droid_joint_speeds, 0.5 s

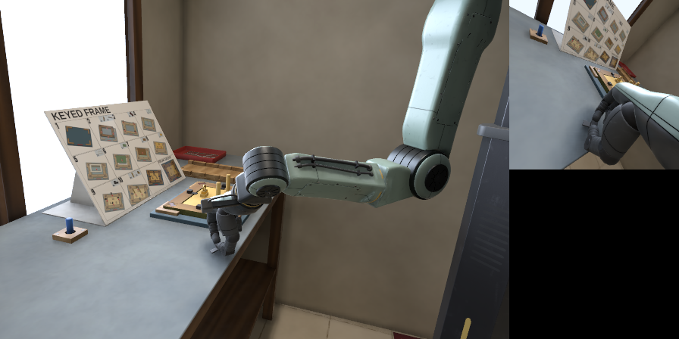R joints -83 -1 101 -43 -94 80, 270 409 -2, 10 -2 -99, 99 -3 10, 2, tips 22 40 128, 25 68 130, 8 53 84, -13 48 75. Torso joints 703. Base. Camera -340 678 374, 84 -47 -28, -47 -88 7

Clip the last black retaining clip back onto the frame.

[0.14, -0.04, 0.29, -0.05, -0.18, -0.03, 1.00, 0.000, 0.000, 0.000, 0.000, 0.000, 0.000, 0.000, 0.001, -0.011, 0.000, 0.003, -0.009, 0.000, 0.000, 0.000, 0.000]
